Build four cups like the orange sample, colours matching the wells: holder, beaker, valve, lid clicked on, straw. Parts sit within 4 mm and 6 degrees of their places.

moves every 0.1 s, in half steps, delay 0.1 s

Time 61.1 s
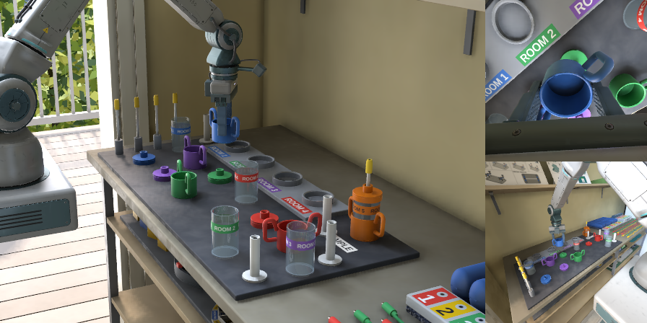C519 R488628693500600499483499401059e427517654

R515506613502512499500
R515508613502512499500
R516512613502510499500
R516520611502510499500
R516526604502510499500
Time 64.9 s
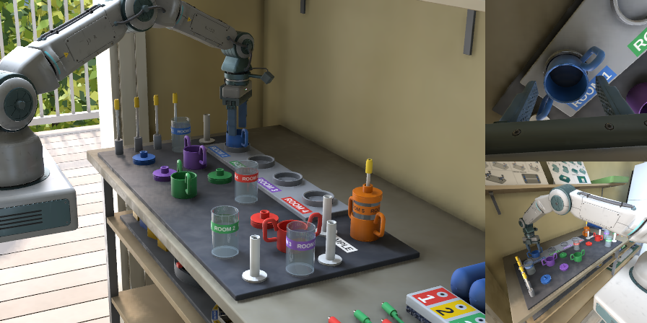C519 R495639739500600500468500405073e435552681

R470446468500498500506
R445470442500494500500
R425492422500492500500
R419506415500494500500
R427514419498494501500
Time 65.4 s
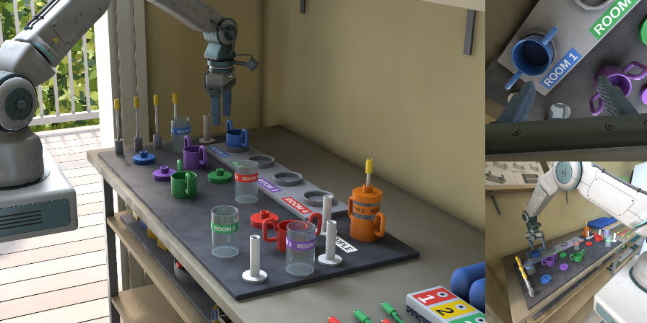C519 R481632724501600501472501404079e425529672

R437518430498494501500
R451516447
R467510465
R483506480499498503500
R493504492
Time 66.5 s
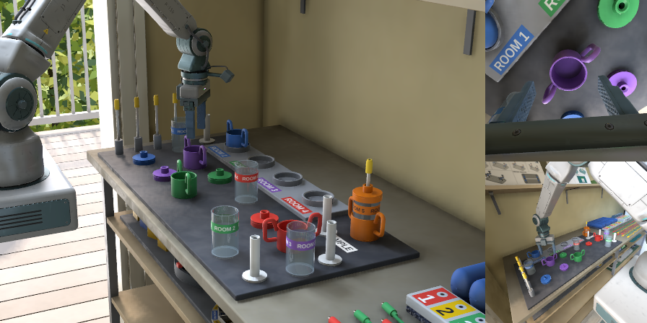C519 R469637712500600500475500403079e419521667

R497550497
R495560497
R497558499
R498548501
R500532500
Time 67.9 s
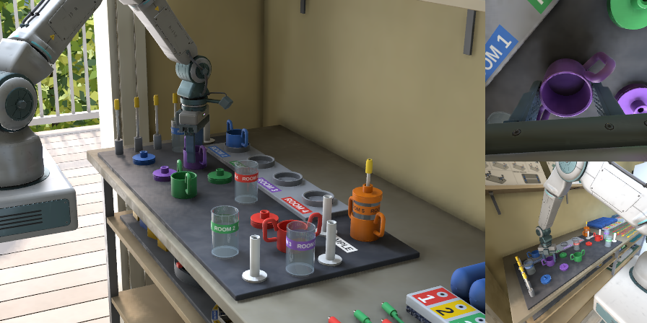C519 R468652712500600500475500403059e424529672

R526460483
R552456468502502499500
R581464452
R593472444500502500500
R598482440
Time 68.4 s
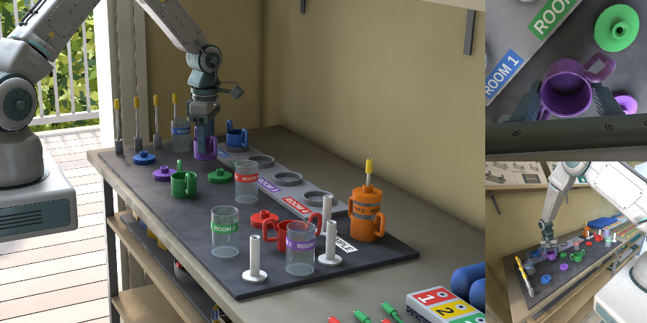C519 R478644706500600501475501403059e427525666

R600486439500502500500
R601490437
R601490437499502498500
R600492439499502498500
R597494442
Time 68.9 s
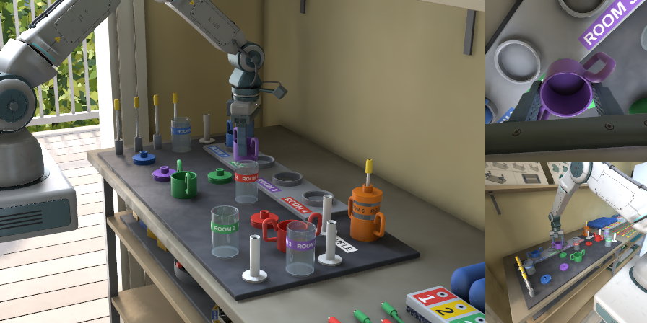C519 R503640690500600500473500404059e440529657

R588496447500502500500
R571498455
R549500469500502500500
R530500482
R515498493
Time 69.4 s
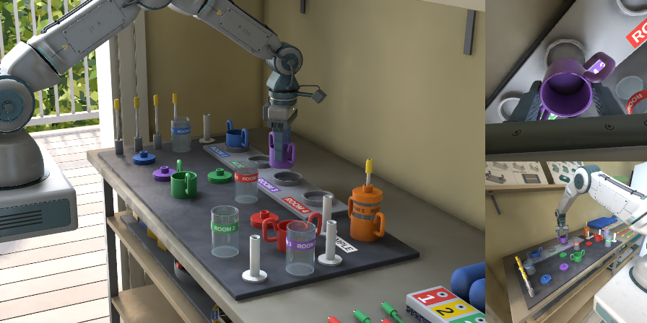C519 R524640677500600500471500404059e452539650

hold
hold
R500500500
R500502500
R502510499
R503520501
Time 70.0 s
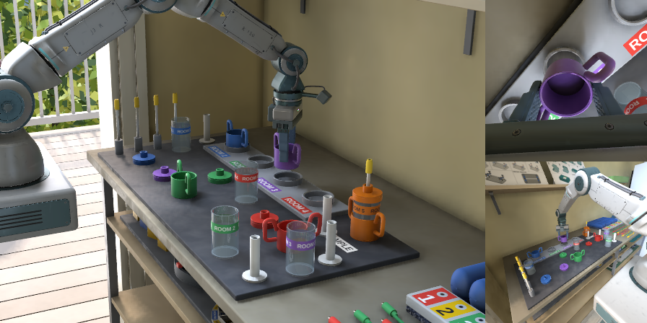C519 R525640676500600500471500404059e452539650

R505528503
R503530503
R503528501
R500524500
R500520500
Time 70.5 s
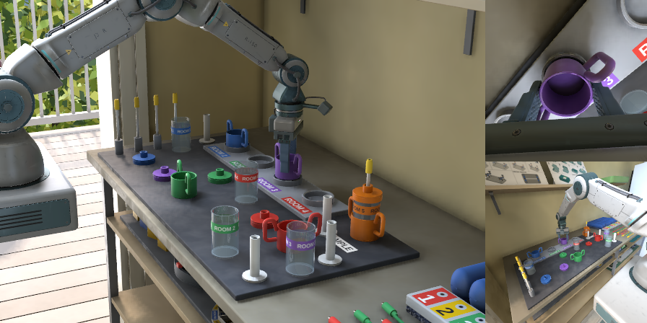C519 R526647677500600500471500404059e454543651

R498518501
R500510500
hold
hold
R500500500500500500515
hold
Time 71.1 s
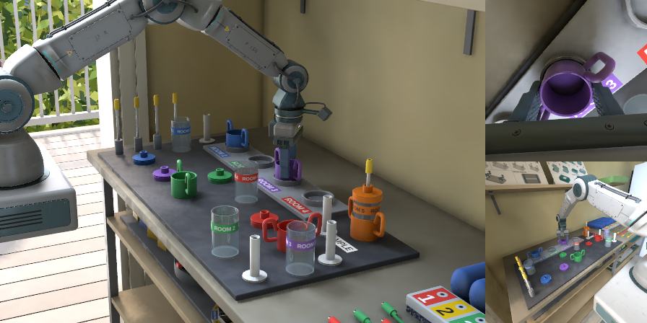C519 R526649677500600500471500404059e455545652

hold
hold
R499494498
R499480498
R500462500
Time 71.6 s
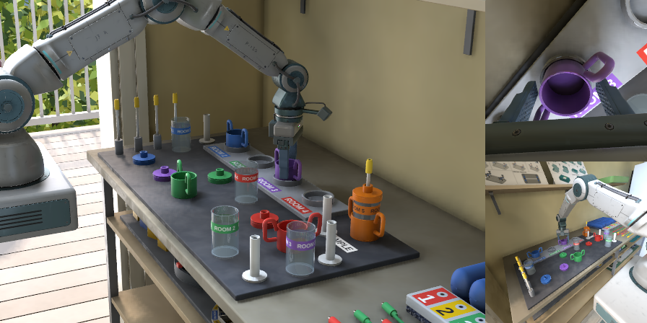C519 R526649677500600500471500404074e455545652

R500446500
R499438484
R499440452
R499450420500500500503
R498466399
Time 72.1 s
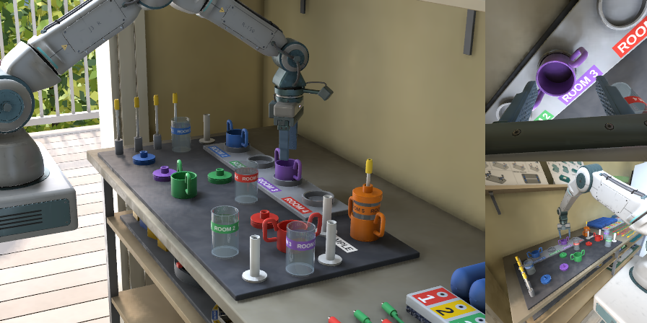C519 R526634668500600500471500404077e451534646

R497480391
R498490387
R498496387
R498500387
R499502389500500500503
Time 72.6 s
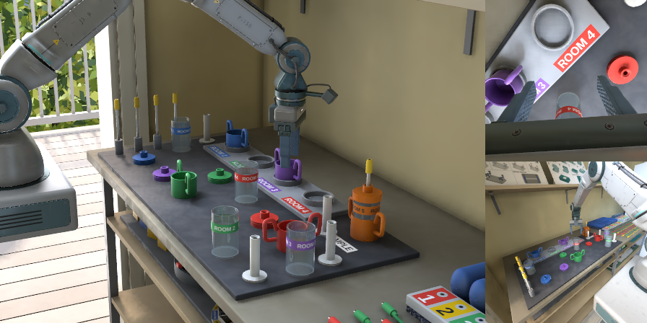C519 R525631642500600501472501404077e450527634

R499506389
R496508387
R498508387
R499508389
R499510391
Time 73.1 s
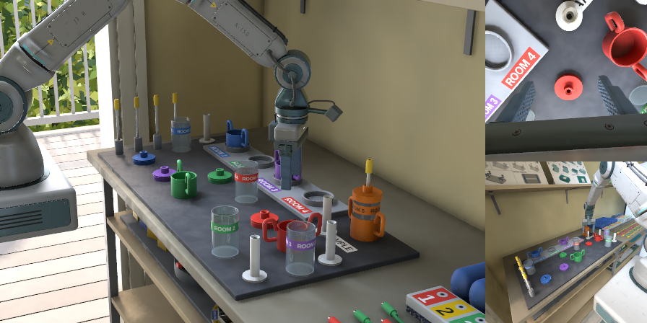C519 R524633611500600501472501404080e451525618

R498510399
R499510414
R499508435497500499500
R499506458
R499502477
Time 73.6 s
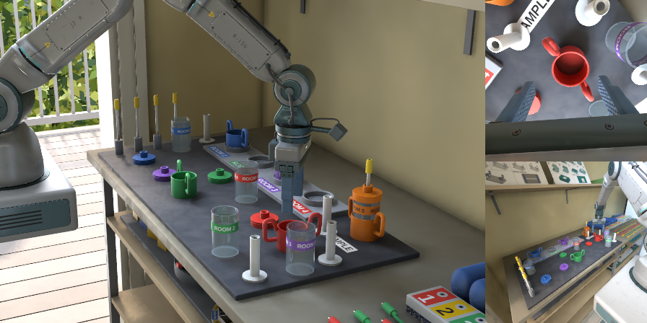C519 R523635591501600500472500404080e452527608

hold
hold
hold
R501510504
R501522504
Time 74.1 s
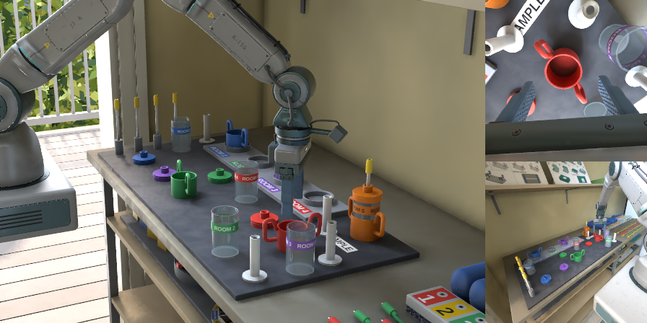C519 R523636590501600500471500404080e453527608

R504542505501500502500
R504556505
R503562503
R501556502
R499540503
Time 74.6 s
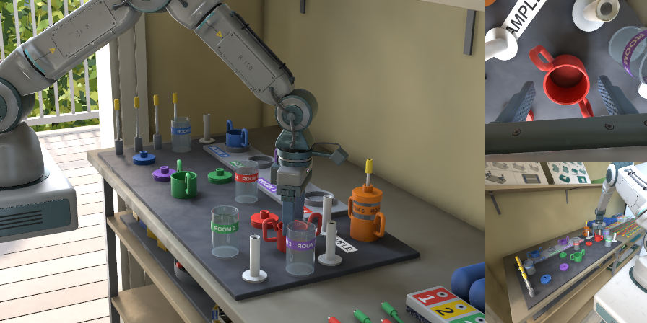C519 R524648591500600500472500404080e457533607

R499526503500500500475
R500512500
hold
R500502500
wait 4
R500488500
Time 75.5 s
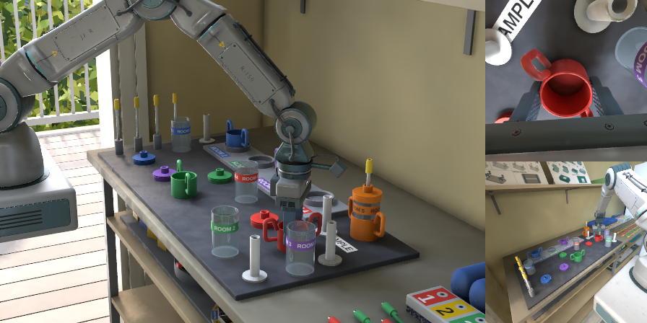C519 R524653591500600500472500404058e459536607

R499474503502498499500
R497464509502488499500
R494464519500476500500
R492472526498466501500
R491480530500462500500
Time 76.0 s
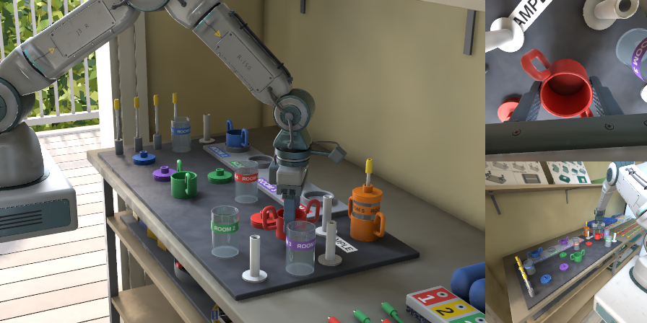C519 R523646593500600500483500402058e457532607

R490486533500460500500
R492488532500460500500
R493490536500460500500
R494492534500460500500
R496492533500460500500
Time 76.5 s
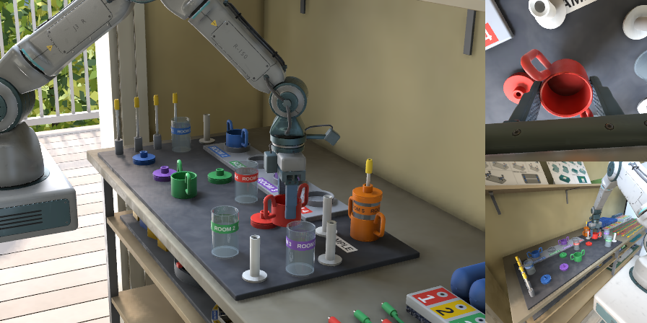C519 R521643602500600500518500402058e454528609

R496492533500462500500
R497494535500462500500
R497494537500460500500
R499496536500460500500
R500496538500460500500
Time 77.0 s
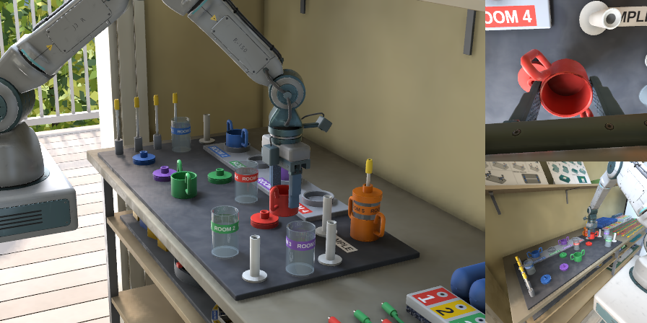C519 R520641611500600500551500414058e452526610

R502496537500460500500
R503496539500460500500
R504496539500462500500
R507496540500462500500
R511498540500460500500
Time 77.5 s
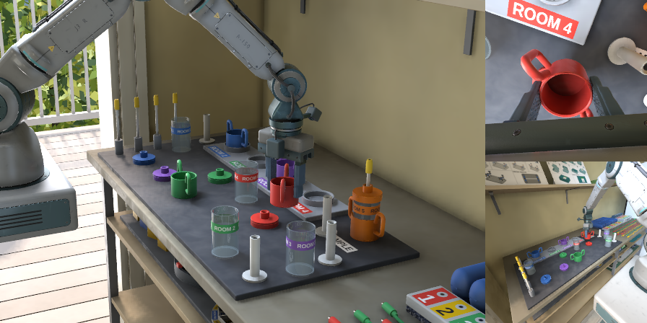C519 R522640622500600500580500440058e453527612

R515498544500460500500
R520498546500460500500
R525498549499460498500
R535498554499462498500
R547498558500464500500
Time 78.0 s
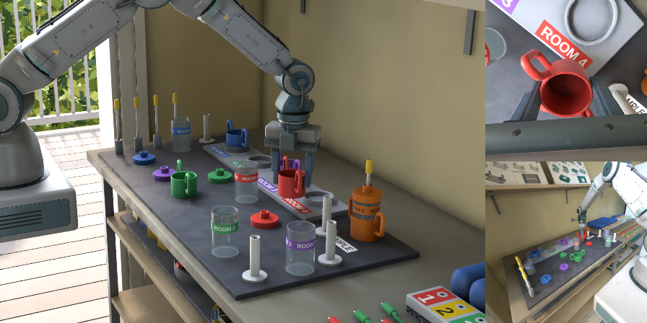C519 R526640633500600500595500469058e455530614

R556498555500470500500
R558500548500478500500
R547500533
R530500520
R515500508501500497500
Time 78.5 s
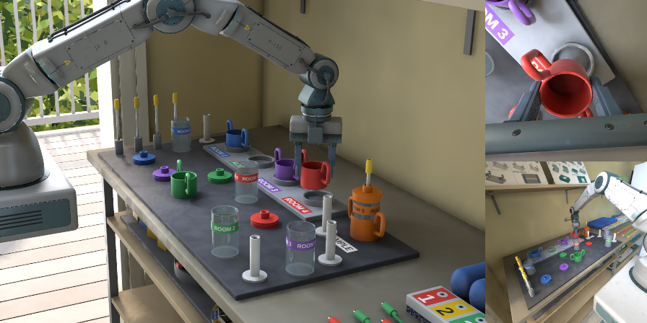C519 R539640644500600500599500488058e463542619

hold
hold
hold
R503508501
R503518503
R503528503499500503500
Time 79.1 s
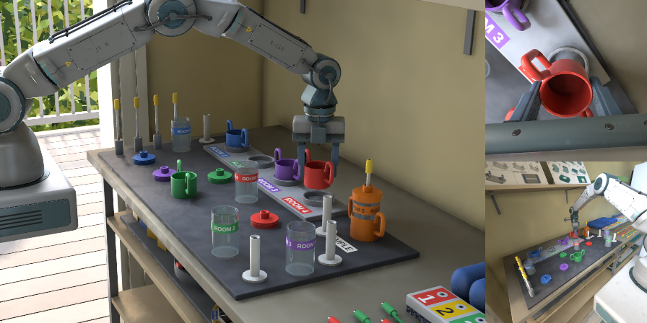C519 R541641645501600500599499488058e464545620

R503530503
R503528501500500500500
R500524500
R500520500
R500518500
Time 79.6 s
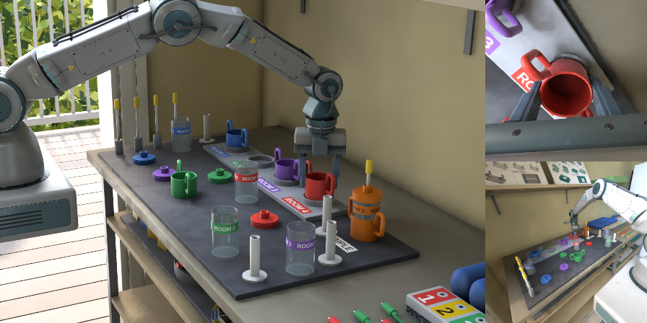C519 R541648645500600500599500488058e466549621

hold
hold
hold
hold
R500500500500500500515
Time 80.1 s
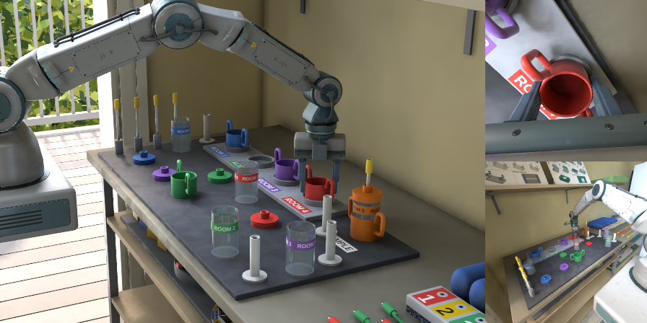C519 R541649645500600500599500488058e467550621

hold
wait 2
R500498500
R500486500
R500470500
R498450501
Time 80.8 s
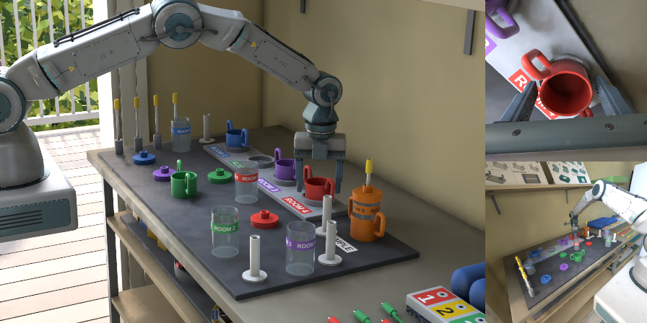C519 R541649645500600500599500488073e466549621

R490438501
R465434508500506500500
R433440514500512500504
R407454518500516500500
R393468521500518500503
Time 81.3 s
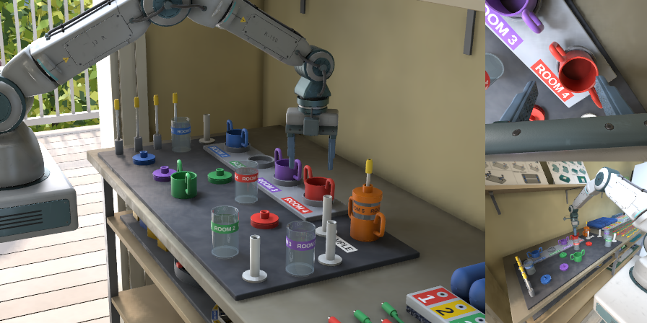C519 R532633647501600500598500482077e456532621

R387482523501520502500
R386490523501522502500
R386496523501520502500
R387500523498520501500
R387504523498520501500
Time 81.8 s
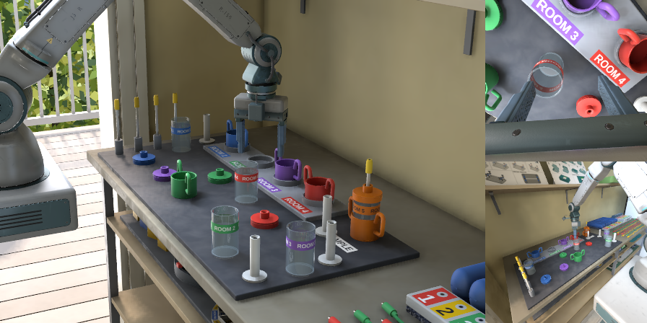C519 R503629653500600500594500465080e439514624

R386506523501520502500
R387510521501520502500
R391512522501520502500
R405516519500516500500
R421516516500514500500
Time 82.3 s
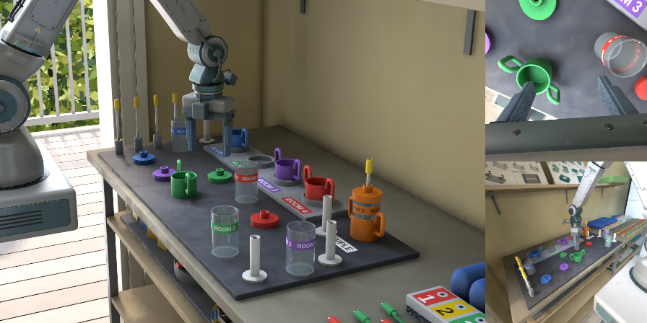C519 R475632660500600500586500449080e425506629

R446516510501510502500
R470514506
R491510503
R496504501
hold
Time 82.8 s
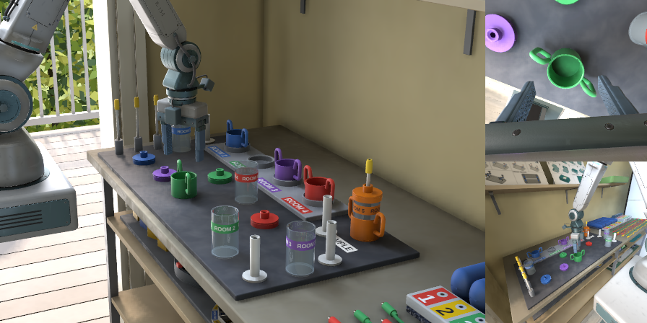C519 R465635662500600500583500444080e423505631

hold
R502510499500498500500
R500522500500494500500
R500536500500488500500
R500544500500488500500
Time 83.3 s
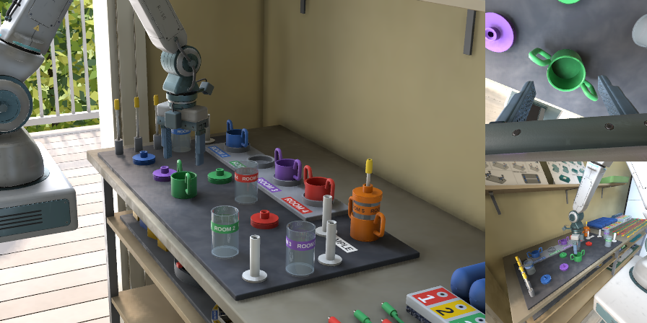C519 R465638662500600500584500446080e424506631

R502556499500492500500
R500562500
R500550500
R500532500500500500476
R500514500
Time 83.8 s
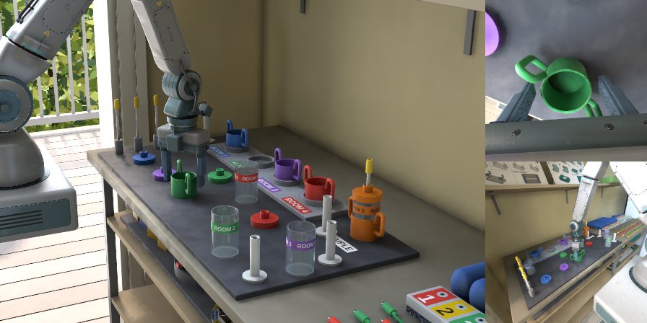C519 R465651662500600500587500451080e433513636

R500506500
hold
hold
R500504500500500500496
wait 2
R500490500
R503476503
R520462521499498498500
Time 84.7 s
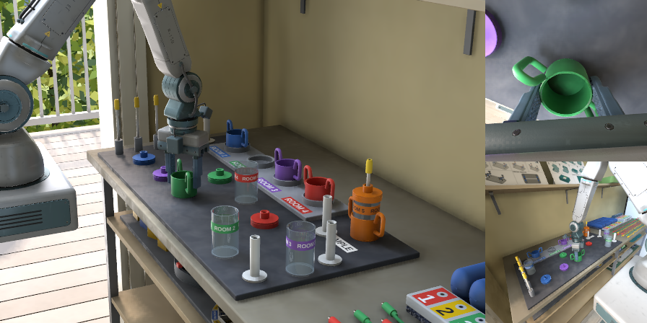C519 R465650662500600500587500451059e433513636

R539456542500494500500
R561462564500492500500
R573472575500492500500
R577482580500492500500
R578486582500492500500
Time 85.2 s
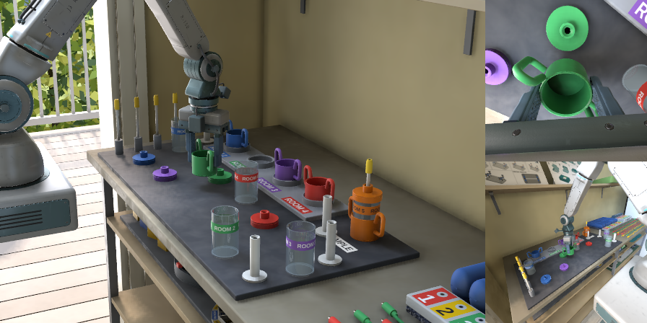C519 R480642677500600500590500456059e436517640

R580488583500492500500
R580490583500492500500
R578494582499492498500
R575494580501492497500
R568496570501492497500
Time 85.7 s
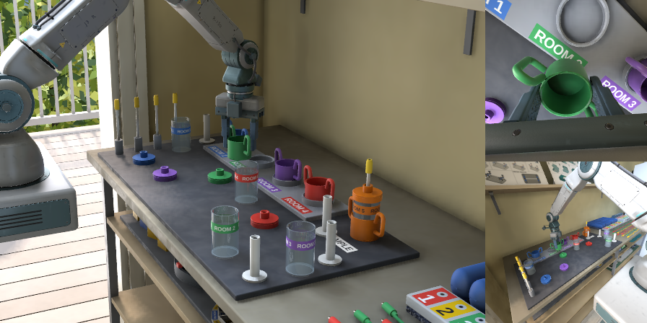C519 R499640696499600499593500462059e445528647

R557498557502494499500
R539498540500496500500
R523498524500498500500
R512498511
hold
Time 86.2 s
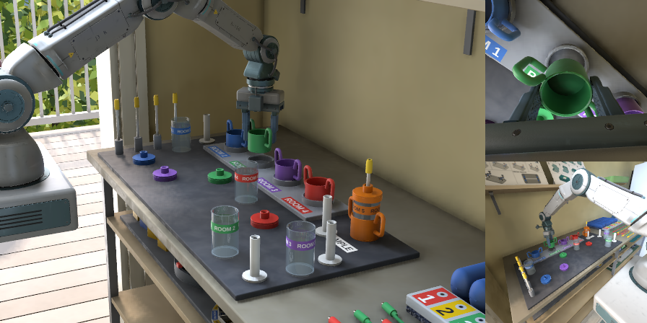C519 R510639707499600499594500466059e451541654

hold
hold
R501510502
R501520504
R501530504
R501530502
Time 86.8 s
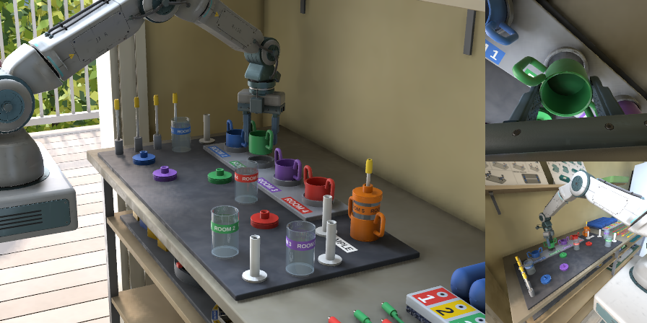C519 R510642708499600499594500466059e452544656

R498528501
R498524501
R500520500501502497500
R500516500
R500510500500500500500
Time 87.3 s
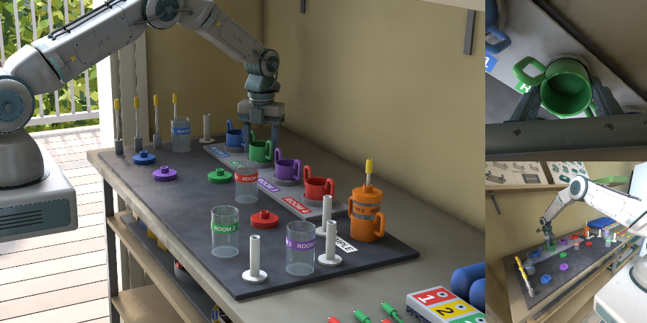C519 R510648708500600499594500466059e453546656

hold
hold
R502500499500500500515
hold
hold
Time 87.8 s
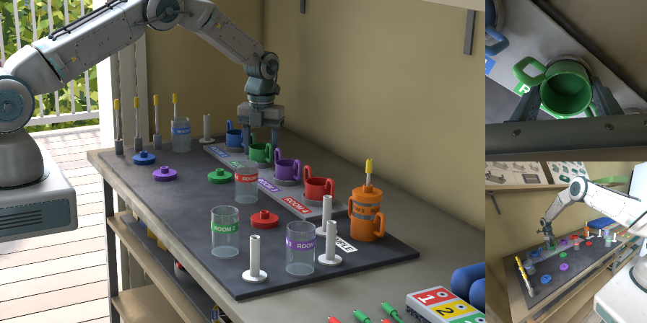C519 R510649708500600500594500466059e453547657

hold
R498498501
R499488498
R499474498
R500456500
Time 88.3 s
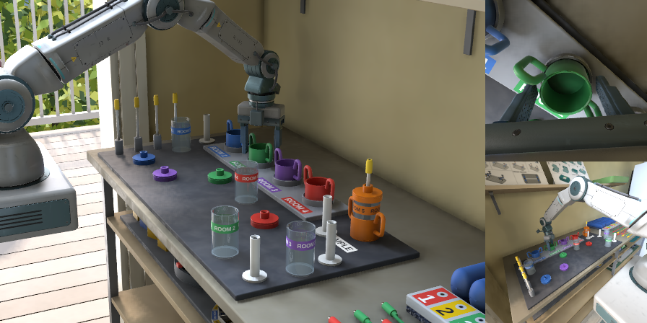C519 R510648708500600500594500466074e453547657

R500442500
R499428496500502500500
R497424484500508500500
R492432456500518500500
R489448428500528500500
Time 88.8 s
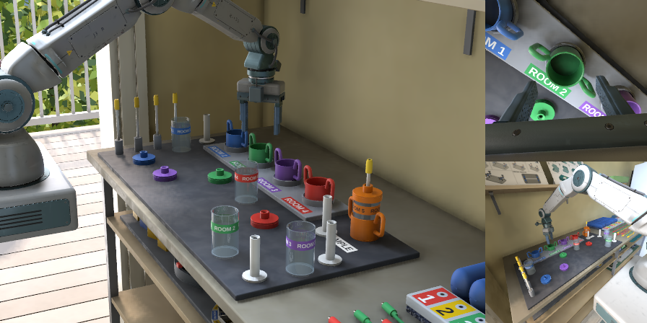C519 R509630705500600500592500460074e448535652

R487468410500534500500
R486482408500536500500
R486494408500536500500
R486500408500536500500
R486504408500538500500
